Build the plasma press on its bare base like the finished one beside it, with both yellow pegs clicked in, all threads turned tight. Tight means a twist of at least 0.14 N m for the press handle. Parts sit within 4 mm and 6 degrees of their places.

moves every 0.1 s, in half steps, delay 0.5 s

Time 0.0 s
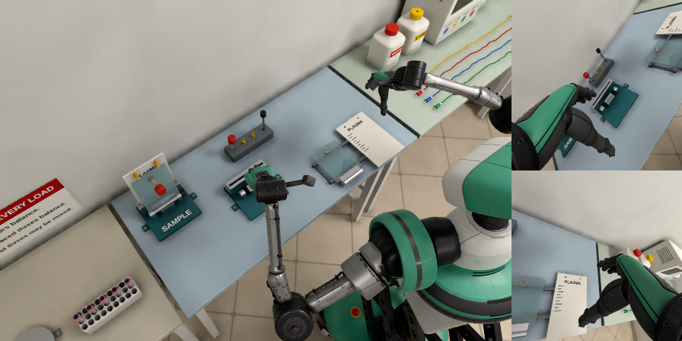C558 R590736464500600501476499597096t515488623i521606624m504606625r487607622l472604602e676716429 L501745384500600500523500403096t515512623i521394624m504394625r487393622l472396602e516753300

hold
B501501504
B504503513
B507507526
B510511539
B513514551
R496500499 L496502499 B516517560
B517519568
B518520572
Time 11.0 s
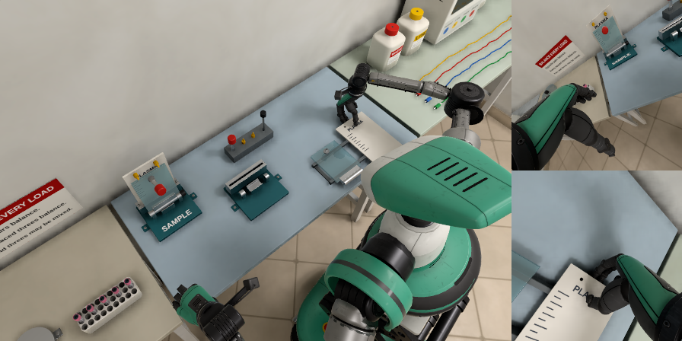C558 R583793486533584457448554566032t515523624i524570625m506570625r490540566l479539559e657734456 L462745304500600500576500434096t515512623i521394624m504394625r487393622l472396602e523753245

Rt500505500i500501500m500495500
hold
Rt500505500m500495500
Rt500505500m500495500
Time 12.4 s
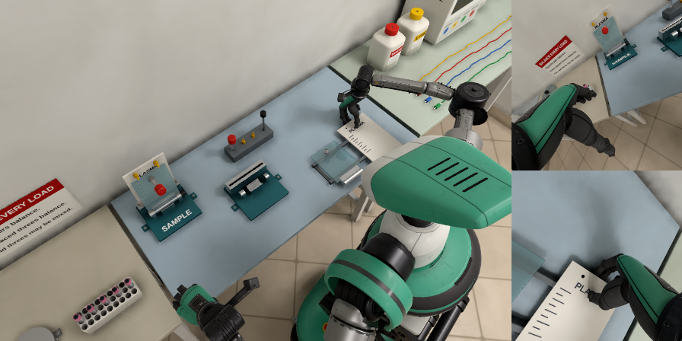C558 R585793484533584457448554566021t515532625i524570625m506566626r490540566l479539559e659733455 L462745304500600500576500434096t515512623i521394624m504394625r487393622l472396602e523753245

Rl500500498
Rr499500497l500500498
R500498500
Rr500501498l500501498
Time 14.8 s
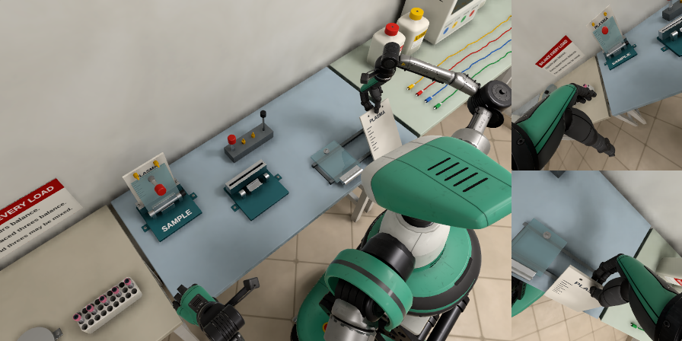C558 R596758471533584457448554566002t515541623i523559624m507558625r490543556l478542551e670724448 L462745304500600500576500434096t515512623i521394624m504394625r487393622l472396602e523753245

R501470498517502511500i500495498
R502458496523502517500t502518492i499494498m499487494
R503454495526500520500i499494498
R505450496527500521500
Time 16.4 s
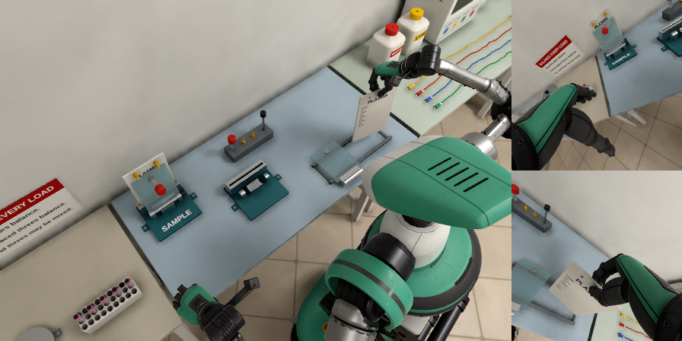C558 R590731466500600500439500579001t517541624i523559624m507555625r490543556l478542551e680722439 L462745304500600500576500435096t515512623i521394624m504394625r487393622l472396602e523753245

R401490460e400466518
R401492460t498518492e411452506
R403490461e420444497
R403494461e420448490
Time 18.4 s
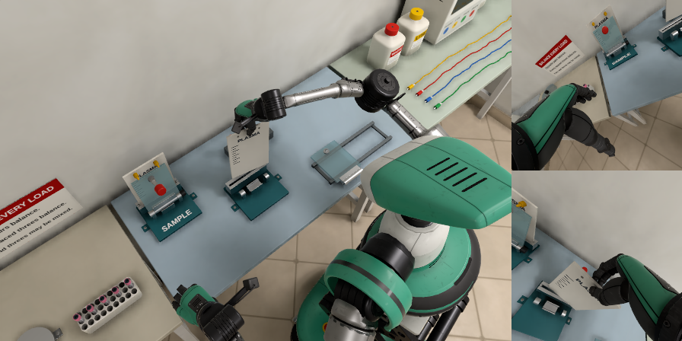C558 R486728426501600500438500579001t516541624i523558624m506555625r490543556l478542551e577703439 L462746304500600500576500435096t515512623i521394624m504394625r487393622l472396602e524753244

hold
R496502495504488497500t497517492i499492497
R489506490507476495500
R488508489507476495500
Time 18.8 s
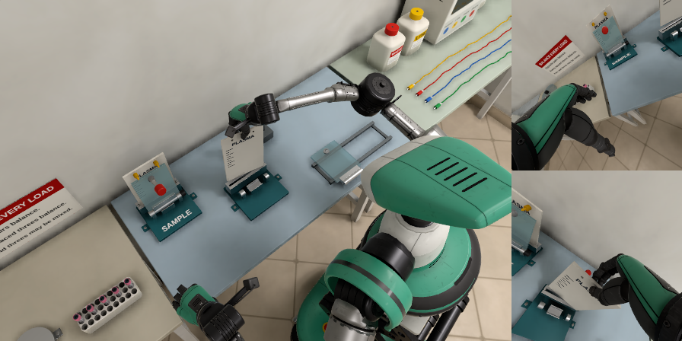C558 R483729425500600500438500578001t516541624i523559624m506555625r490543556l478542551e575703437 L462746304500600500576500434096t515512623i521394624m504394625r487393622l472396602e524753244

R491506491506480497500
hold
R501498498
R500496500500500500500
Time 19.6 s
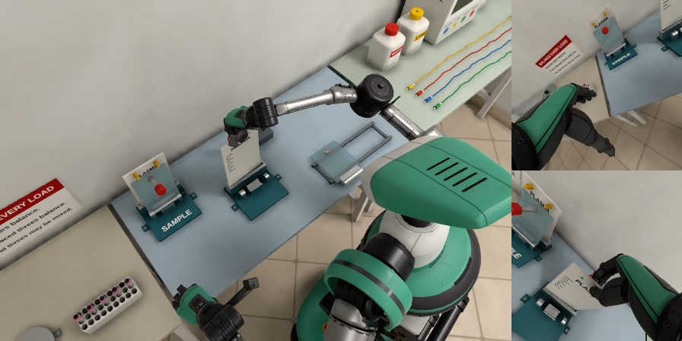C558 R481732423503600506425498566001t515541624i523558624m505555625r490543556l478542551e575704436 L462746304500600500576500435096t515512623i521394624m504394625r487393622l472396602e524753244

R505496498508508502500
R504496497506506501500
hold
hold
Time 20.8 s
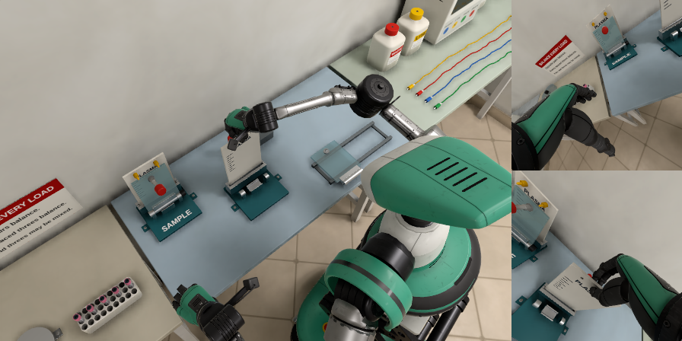C558 R481732423503599510428496569001t515541624i523558624m505555626r490543556l478542551e574703435 L462746304500600500576500435096t515512623i521394624m504394625r487393622l472396602e524753244

R502506501
R504506502499500502500
R505508503498500504500
R505508503
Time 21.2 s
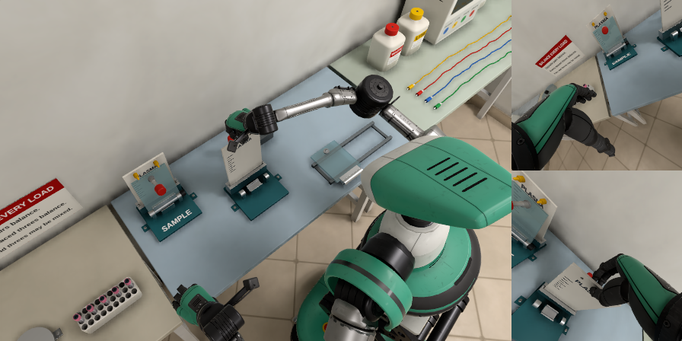C558 R481734424504599510429495570001t515541624i523558624m505555626r490543556l478542551e574704436 L462746304500600500576500435096t515512623i521394624m504394625r487393622l472396602e524753244

R505506503499500502500
R505506503496500503500
R505506503
R505506503499500502500
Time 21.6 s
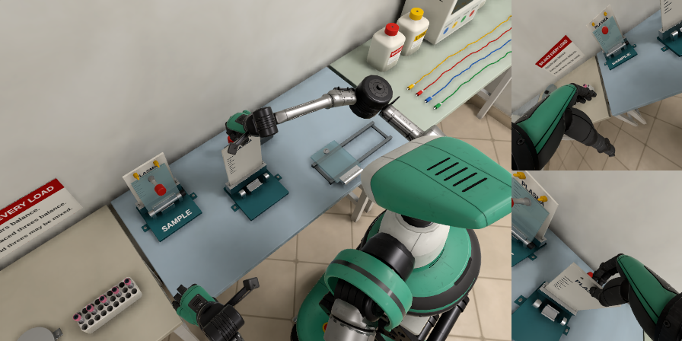C558 R481736424503599510429495570001t515541624i523558624m505555626r490543556l478542551e574705436 L462746304500600500576500435096t515512623i521394624m504394625r487393622l472396602e524753244

R504506502
R502508501
R500508500
R500508500
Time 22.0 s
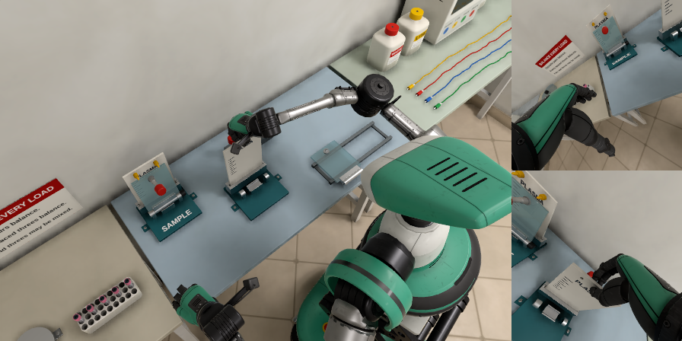C558 R482738424501600509429495570001t515541624i523558624m505555626r490543556l478542551e576706439 L462746304500600500576500435096t515512623i521394624m504394625r487393622l472396602e524753244

R502508501
R502508501
R501508498
R501508498
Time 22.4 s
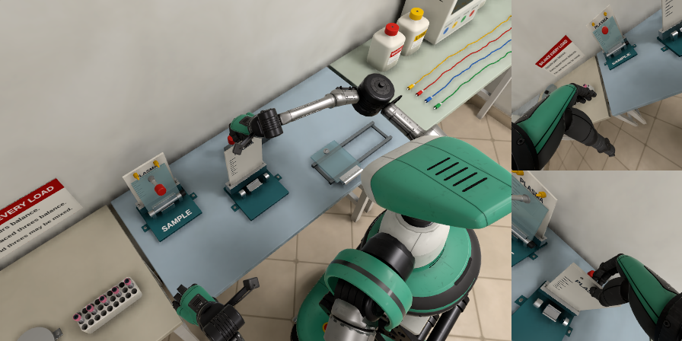C558 R483740425500600508429495570001t515541624i523558624m505555626r490543556l478542551e577707440 L462746304500600500576500435096t515512623i521394624m504394625r487393622l472396602e524753244

R501508498
R502508501t497517493
R500512500
R500512500
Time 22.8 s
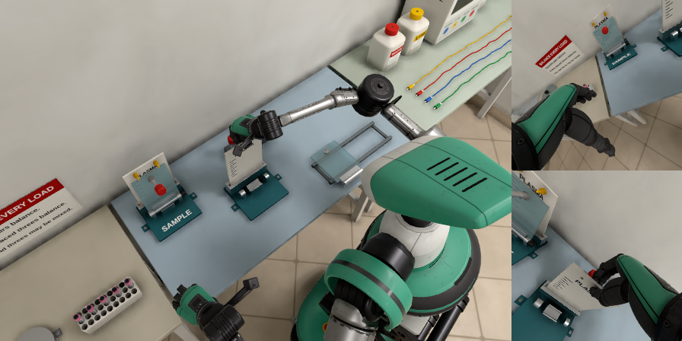C558 R483742425501600508429495570001t515541624i523558624m505555626r490543556l478542551e577708441 L462746304500600500576500435096t515512623i521394624m504394625r487393622l472396602e524753244

R500498500
hold
R499500502
hold
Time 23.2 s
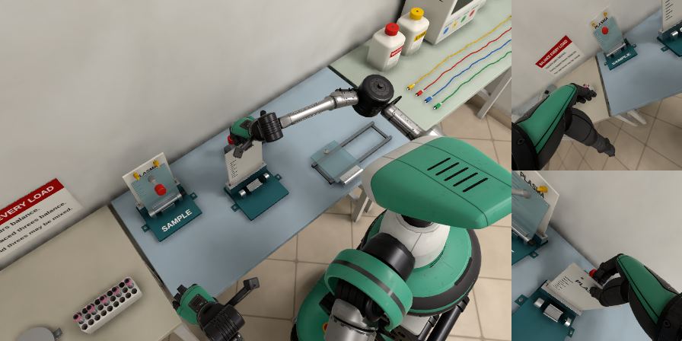C558 R483744425500600508429494570001t515541624i523558623m505555625r490543556l478542551e577709441 L462745304500600500576500434096t515512623i521394624m504394625r487393622l472396602e524753244

hold
hold
Li500499500
Lt500505499i500494498m500497499r500499500
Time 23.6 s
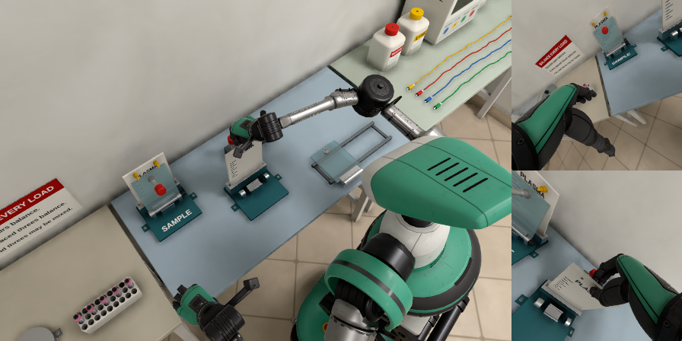C558 R483744425501600508429495570001t514541624i522557623m505555625r490543556l478542551e577709441 L462746304500600500576500435096t515512623i521394624m504394625r487393622l472396602e524753244

Lt499512494i500487493m500490494r500494497l500497498
Lt499518489i500482489m500486491r500490494l500493495
Lt501518487i500482486m500481486r500481487l498485488
Lt504513489m500486489r500486489l498484486
Li500494494m500491493
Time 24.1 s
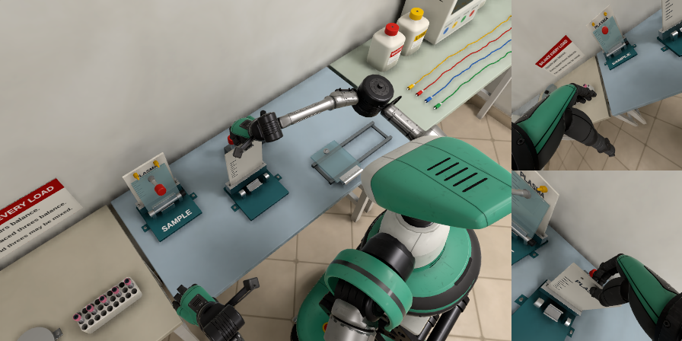C558 R483744425501600508429495570001t514541624i522557623m505555625r490543556l478542551e577709441 L462745304500600500576500435096t515512623i521394624m504394625r487393622l472396602e524753244

Lt498502497r500494494
Lt497500499l499496495
R500502500t499511496i500495498m500493497 Lt498496504i500505504m500505504r500502502l500501501
Rt500503499i500499499m500498499 L500500500500502500500t500495504i500504503m500502501
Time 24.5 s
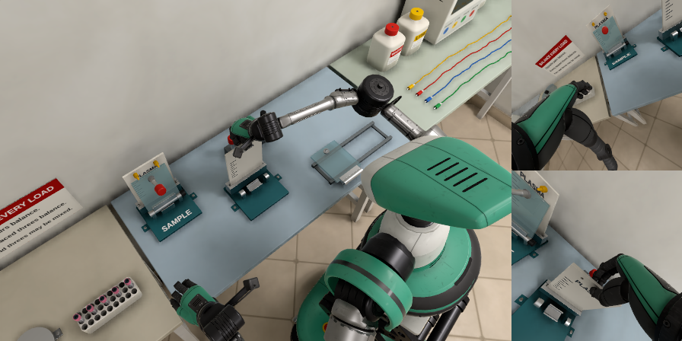C558 R483744425501600508429495570001t514541624i522557623m505555625r490543556l478542551e577709441 L462745304500600500576500435096t515533611i521374611m504375613r487378612l471385594e524753244

Rt500499500i500501500m500501500 L500500500500504500500t500501500i500502501m500501501r500501501
Rt499499500i500502500m500502500 Lt500498502i500501500m500501500r500501501
R500498500t499498500i500502500m500502500 Lt500489507i500508504m500505502
R500484500t500498500i500503500m500502500 L500498500t500498502i500501502m500502502
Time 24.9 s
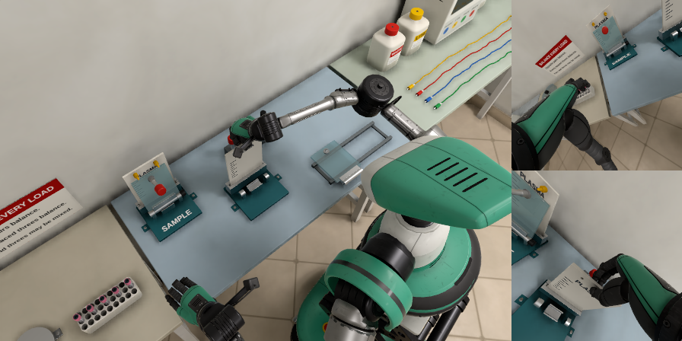C558 R483744425501600508429495570001t514541624i523557623m505555625r490543556l478542551e577709441 L462745304500600500576500434096t515536606i521370608m504370609r487370605l470377585e524753244

R504470502t500492500i500506501m500507500r500499502l500499501 Lt500494503i500502501m500502501
R511458506i500506502r500497503l501498505 Lt500505497i500497498m500499500l500498498
R524454515i501504501r500498506l500499503 Li500498499
R552462534i501501501m501501500r500499504l501498503 Lt500504498m500499500
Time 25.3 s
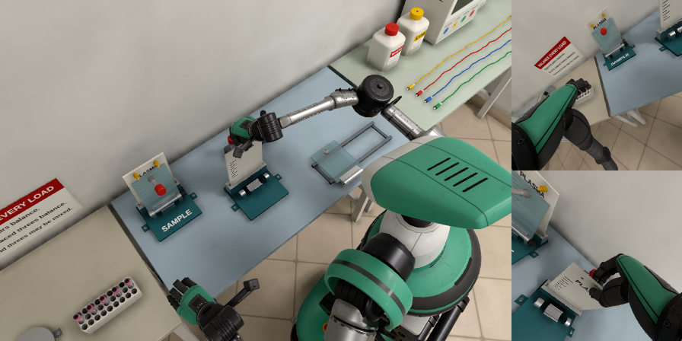C558 R483744425501600508429495570005t514538624i523559623m506557626r490543556l478542551e577709441 L462746304500600500574500433096t515533610i521375610m504373611r487373608l471380590e524753244

R580476551t501499500i501499500l501498503
R592488557i500498500r500500502
R594498558i500498500r500500502
R594504558r500500502l500500502
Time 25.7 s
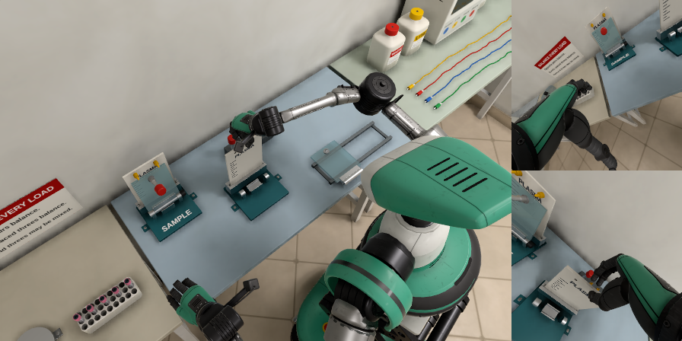C558 R484738425501600508429495570017t514532624i523565624m506563626r490541558l478541553e577706441 L462745304500600500574500433096t515528613i521377612m504376612r487374609l471380589e524753244

R592508557498500499500r500500502
R592512557r500500502
R594514558r500500502l500501501
R592514557
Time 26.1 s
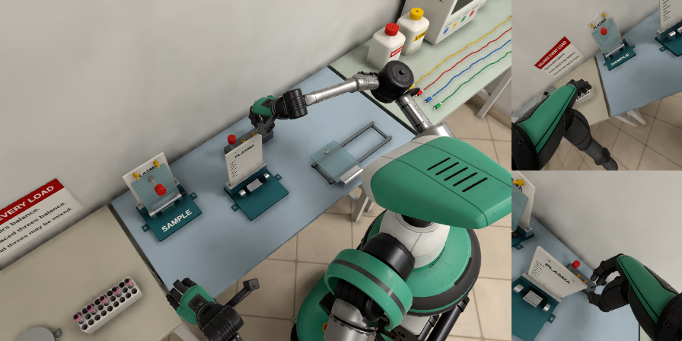C558 R501733436500600508429494570019t515530624i524565625m507564626r490540563l479538557e591705450 L462745304500600500574500433096t515531611i521375611m504375612r487374609l471378588e524753244

R590516556
R591516554
R591518554
R590518556
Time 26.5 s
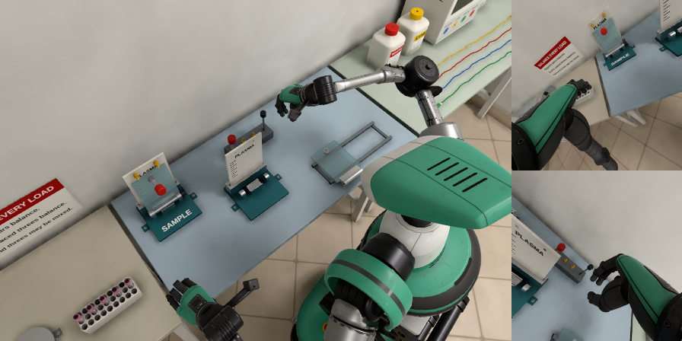C558 R521735448500600508429494570019t515530624i524564625m507564626r490540565l479538559e612709459 L462745304500600500574500433096t515531611i521375611m504375612r487374609l471378588e524753244

R590518556
R590520556
R590520556
R590520556
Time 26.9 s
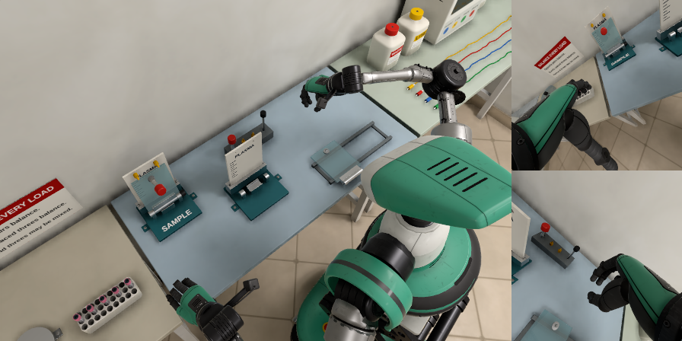C558 R541738461500600508429494570019t515530624i524564625m507564626r490540566l478539560e635715462 L462745304500600500574500433096t515531611i521375611m504375612r487374609l471378588e524753244

R589520553
R591520554
R589522553e561518448
R585520553e547518453
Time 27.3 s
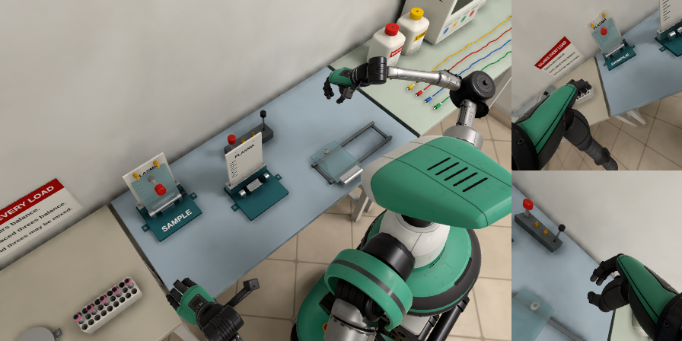C558 R561743473500600508429494570019t515530624i524564625m507564626r490540566l478539560e657722456 L462745304500600500574500433096t515531611i521375611m504375612r487374609l470378588e524753244

R576516549e537516459
R562514537
R541508526
R519502512
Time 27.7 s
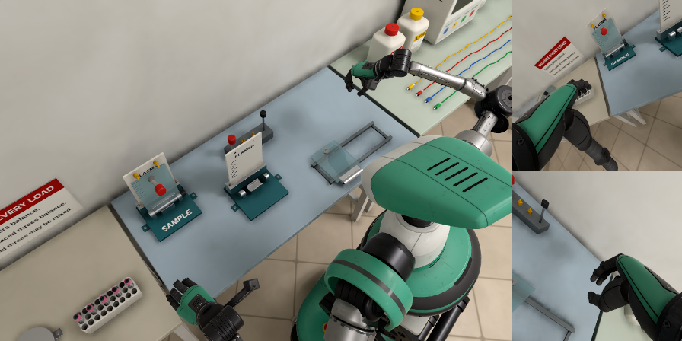C558 R578747484500600508429494570019t515530624i524564625m507564626r490540566l478539560e675726445 L462745304500600500574500433096t515531611i521375611m504375612r487374609l470378588e524753244

hold
hold
hold
hold
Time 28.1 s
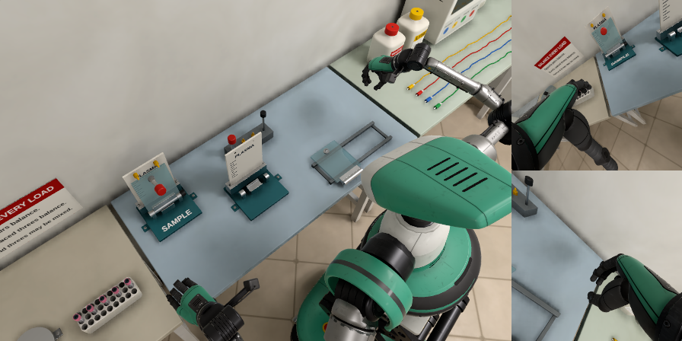C558 R596751494500600508429494570019t515530624i524564625m507564626r490540566l478539560e684729435 L462745304500600500574500433096t515531611i521375611m504375612r487374609l470378588e523753244

hold
L501506503501502498500
L499516506503504495500
L498530512505506491500e500518509
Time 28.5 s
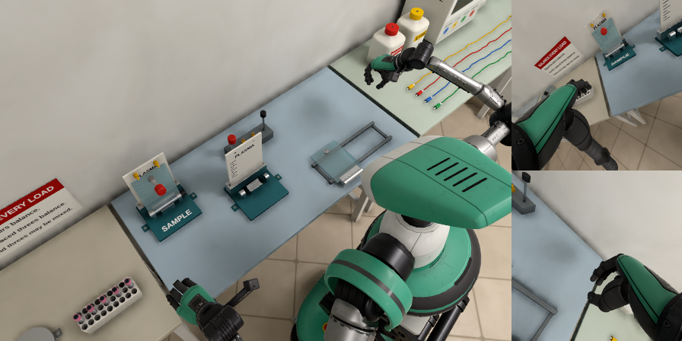C558 R597751495500600508429494570019t515530624i524564625m507564626r490540566l478539560e685729434 L462745304500600500574500433096t515531611i521375611m504375612r487374609l470378588e523753244

L500546522506508488500e495530518
R500500500 L500558534507512486500e497536519
L504568545511516483500e497540523
L509572557512518481500e496544529
L516574569513520480500e492548537
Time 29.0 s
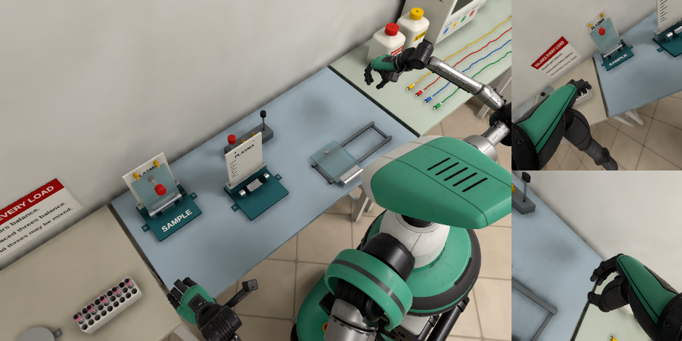C558 R597751495500600508429494570019t515530624i524564625m507564626r490540566l478539560e684729434 L462748305503600501573499432096t515531611i521375611m504375612r487374609l470378588e524753244

L522572579515524481500e490548540
L529568587515526481500e488546544
L534560590516528483500e489542546
L539552590514526487500e489538546
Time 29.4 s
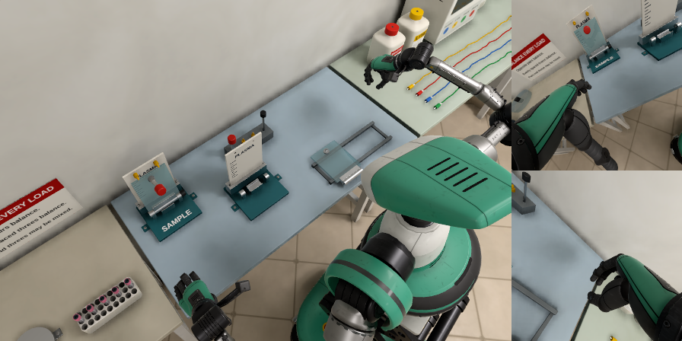C558 R597751495500600508429494570019t515530624i524564625m507564626r490540566l478539560e685729434 L463761314515599507565496424096t515531611i521375611m504375612r487374609l470378588e523761249

L541542585511524488500e488532544
L538532574510522489500e490526540
L532522560508518493500e494520533
L525516542506514497500e497516523
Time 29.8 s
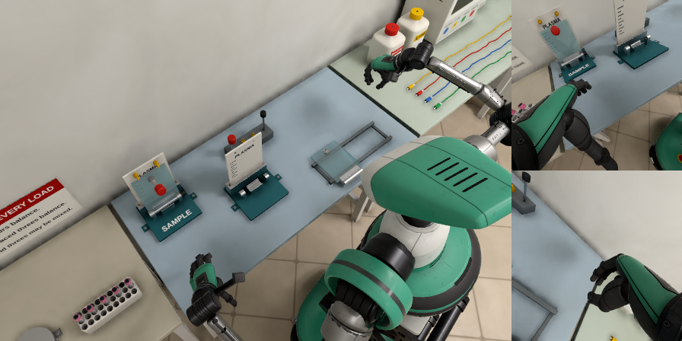C558 R597751495500600508429494570019t515530624i524564625m507564626r490540566l478539560e685729434 L469776332532594513549495413096t515531611i521375611m504375612r487374609l470378588e520770257

L517508524504508497500
hold
L502500501
hold
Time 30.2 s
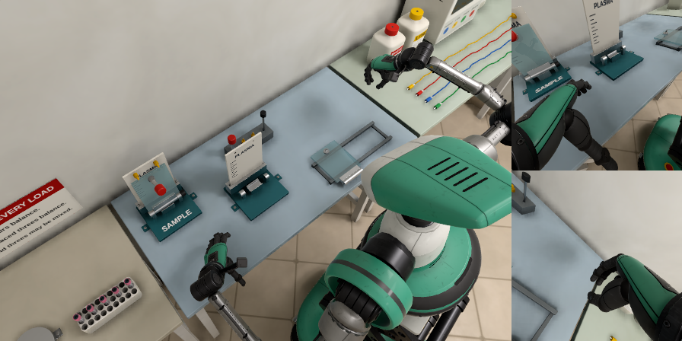C558 R597751495500600508429494570019t515530624i524564625m507564626r490540566l478539560e685729434 L478785350542590513532498405096t515531611i521375611m504375612r487374609l470378588e518777267

hold
hold
L501498503502500501500
L506496514504504500500
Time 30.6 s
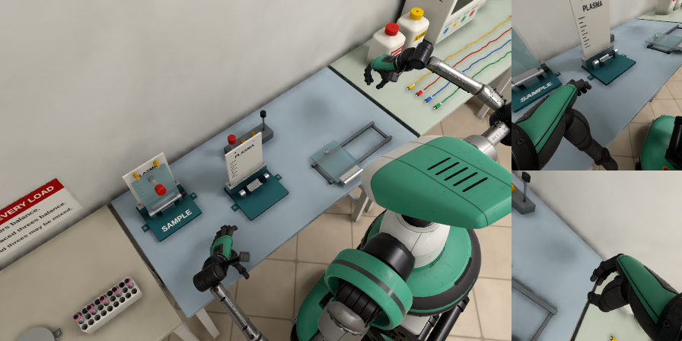C558 R597751495500600508429494570019t515530624i524564625m507564626r490540566l478539560e685729434 L481786354544589512527500404096t515531611i521375611m504375612r487374609l470378588e517779270

L511494531505508498500
L518490548507514499500e484510535
L528484564511518501500e482514547
L538476578514522503500e478514556
L550468589516528504500e472510567
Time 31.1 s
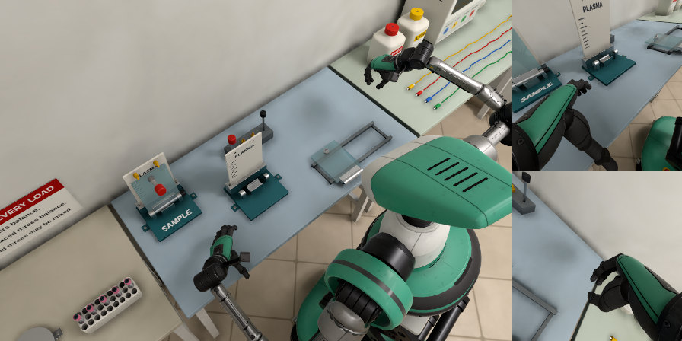C558 R597751495500600508429494570019t515530624i524564625m507564626r490540566l478539560e685729434 L481786354544589513527500404096t515531611i521375611m504375612r487374609l470378588e517779270

L561462599516534504500e468504578
L571454602516536508500e465496585
L582448602517540511500e464488590
L593444598515542515500e464478594
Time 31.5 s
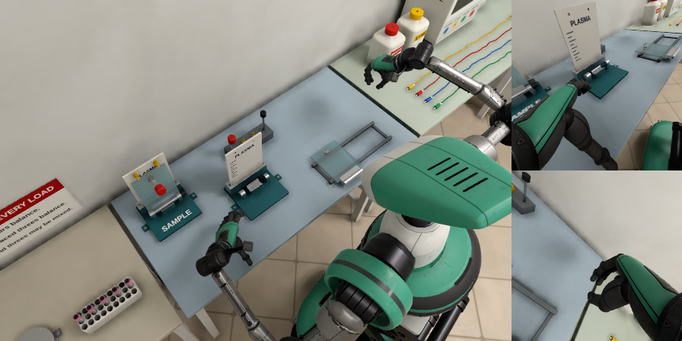C558 R597751495500600508429494570019t515530624i524564625m507564626r490540566l478539560e685729434 L485784364546588514518506402096t515531611i521375611m504375612r487374609l470378588e514781277

L599444590513544518500e466466595
L603448579510544523500e467458593
L604456565509542525500e472450589
L599464552507538526500e476446580
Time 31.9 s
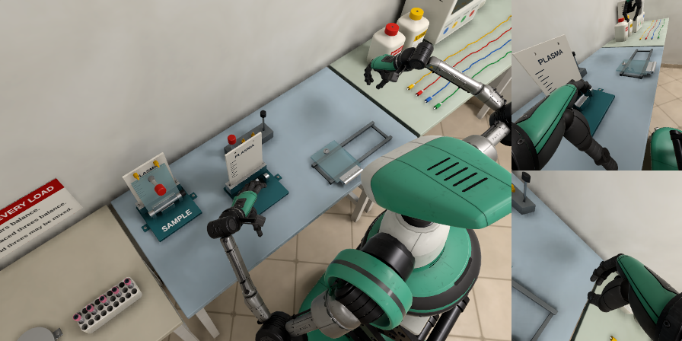C558 R597751495500600508429494570019t515530624i524564625m507564626r490540566l478539560e685729434 L500775388544589512489518402096t515531611i521375611m504375612r487374609l470378588e507782294

L590472540504536527500e483442572
L580482528501532528500e487442563
L569490520500528525500e491446552
L553496514501522523500e494454542
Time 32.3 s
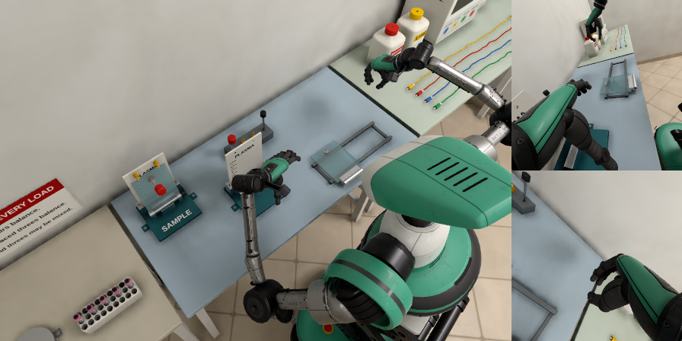C558 R597751495500600508429494570019t515530624i524564625m507564626r490540566l478539560e684729434 L522764406533594506454521414096t515531611i521375611m504375612r487374609l470378588e499774315

L538500509501516519500e497464532
L525500504500512513500e498474521
L512500502501506507500e501484512
L506500501501502503500e500494504
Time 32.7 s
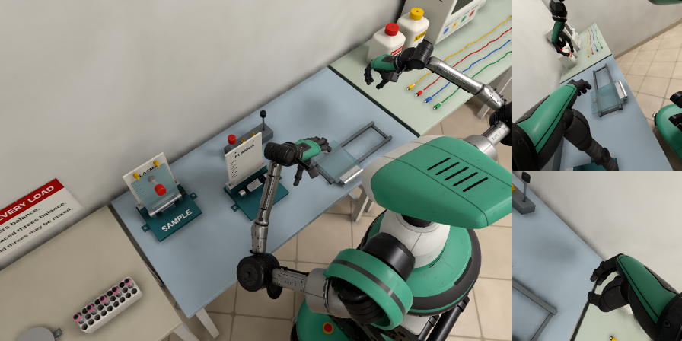C558 R597751495500600508429494570019t515530624i524564625m507564626r490540566l478539560e685729434 L540759414514599501430510430096t515531611i521375611m504375612r487374609l470378588e495762331

L503500499
hold
hold
L511516513
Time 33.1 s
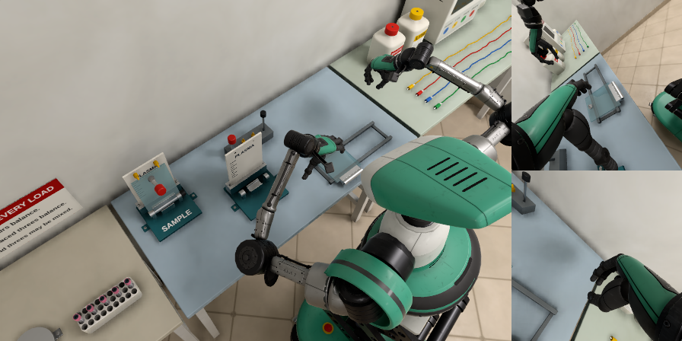C558 R597751495500600508429494570019t515530624i524564625m507564626r490540566l478539560e684729434 L547759416500600500421500438096t515531611i521375611m504375612r487374609l470378588e494753338

L524536528
L535554541
L542564549
L545568553500500500500
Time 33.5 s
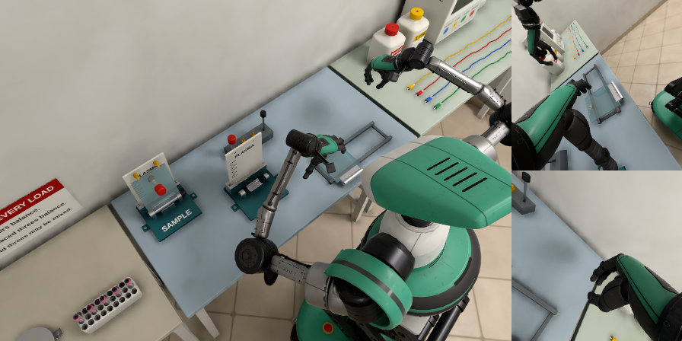C558 R597751495500600508429494570019t515530624i524564625m507564626r490540566l478539560e684729434 L548759416500600500421500439096t515531611i521375611m504375612r487374609l470378588e494753339

L545570553
L544568550
L539562545
L532548537
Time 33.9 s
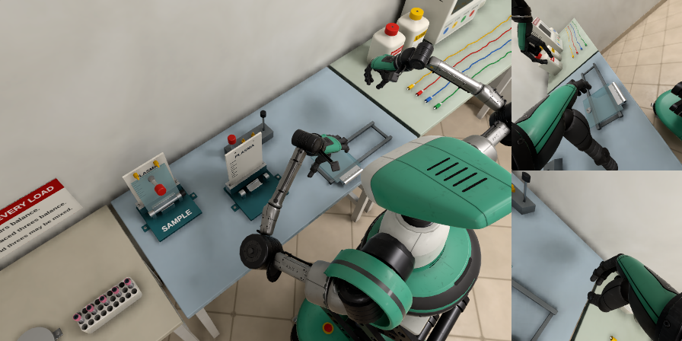C558 R597751495500600508429494570019t515530624i524564625m507564626r490540566l478539560e684729434 L553768422500600500421500439096t515531611i521375611m504375612r487374609l470378588e497755342

L522534527
L511518513
L505506503
hold
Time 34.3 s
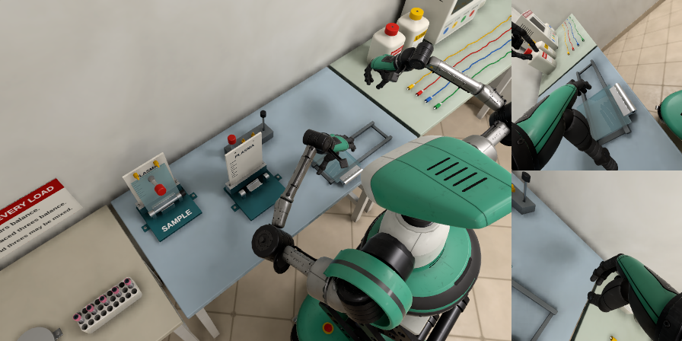C558 R597751495500600508429494570019t515530624i524564625m507564626r490540566l478539560e684729434 L563783434500600499421500439096t515531611i521375611m504375612r487374609l470378588e505760350

hold
L503520499t500497502i500503502m500502502r500503502l501503503
L505540498503500499500t500495503i500506504m500505504r500505504l501505505
L504536497t500495503i500505504m500505504
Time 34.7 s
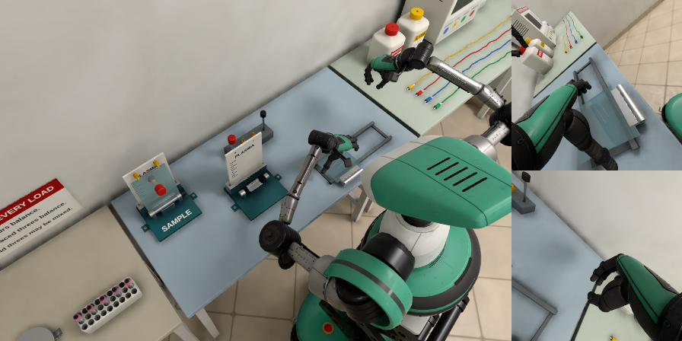C558 R597751495500600508429494570019t515530624i524564625m507564626r490540566l478539560e684729434 L567789438500600500421500439096t515531611i521375611m504375612r487374609l470378588e510762353

L501520498i500504504m500505504r500504504l501504503
L500508500i500504503m500505503r500505504l500504503
Lt500499501i500506504m500505504r500505504l500503503
Lt500498501i500507504m500505503r500506504l500502503
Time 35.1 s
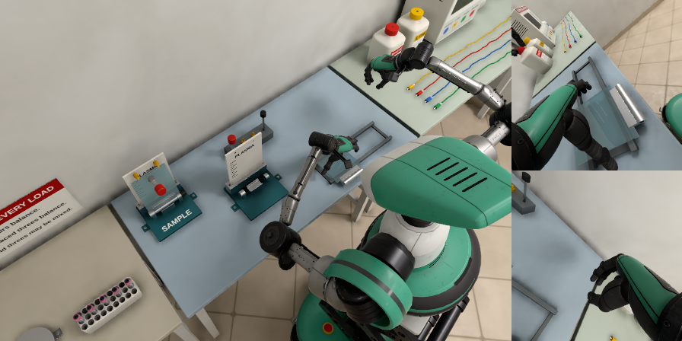C558 R597751495500600508429494570019t515530624i524564625m507564626r490540566l478539560e684729434 L568792438500600500421500439096t515530612i521377612m504376613r487376610l471380590e510762353

Lt500497502i500502501m500505503r500506504l500504504
Lt500496502i500500499m500505503r500507503l500505504
Lt500496503m500505503r500507503l500506504
Lt500501500m500505503r500502500l500508505
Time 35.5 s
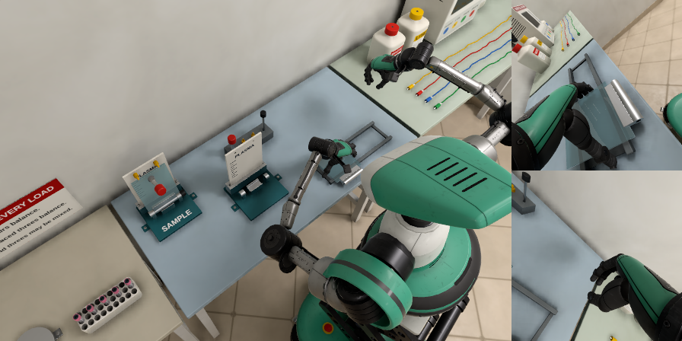C558 R597751495500600508429494570019t515530624i524564625m507564626r490540566l478539560e684729434 L568796438501600501421501439096t515526615i521383617m504383618r488382615l472386594e511765352

Lt499500500i500498499m500501500r500501500l500503502
Lt499491503i500502501m500501499r500501500l500499500
Lt500482506i500507503m500503500
L500490500t500479506i500509504m500506501r500503501
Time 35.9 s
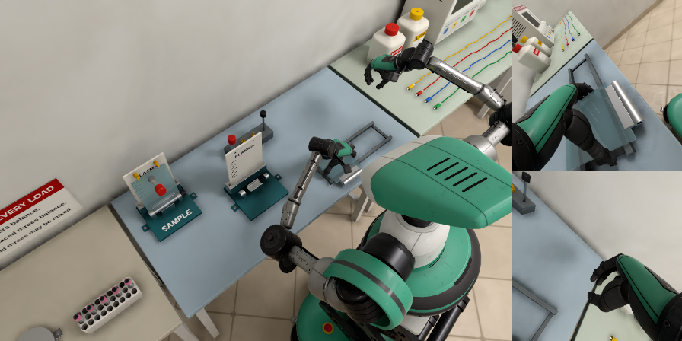C558 R597751495500600508429494570019t515530624i524564625m507564626r490540566l478539560e684729434 L568796438501600501421501439096t515522617i521386619m504389623r488388619l472391599e511765352

L500480500t499483505m500508502r501506502
L500470500i500509503m500509502
L499462497502500501500
L489452492508500506500t498484504
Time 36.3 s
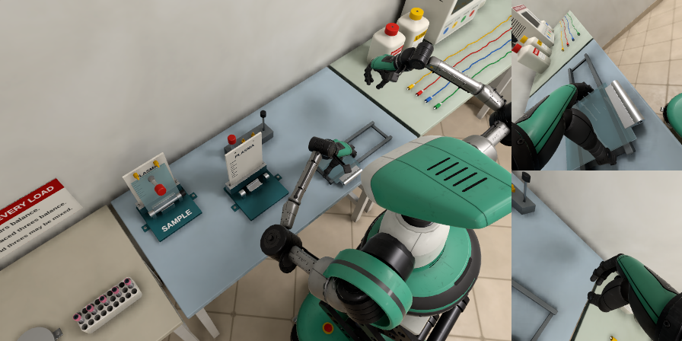C558 R597751495500600508429494570019t515530624i524564625m507564626r490540566l478539560e684729434 L568796438500600501421501439096t515520619i521386619m504389623r487388619l472394601e511765352

L473448486516500513500t497484504i500507503r501506502
L457450478522500518500
L446454470527500521500e452480454
L439458466528500524500
